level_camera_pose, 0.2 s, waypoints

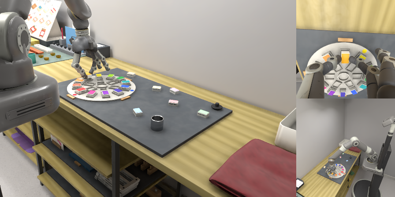R -275 428 1233, 7 100 2, 68 -6 73, 21, tips 0 -24 175, 30 95 176, 0 20 177, -30 100 175. Base. Camera 492, 2 41 91, 100 -4 0
R431607558507600502568494573021t500500500i500500500m500500500r500500500 B500500500

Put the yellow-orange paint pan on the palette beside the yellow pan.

R432609558507600502568494573006t500508497m500487495
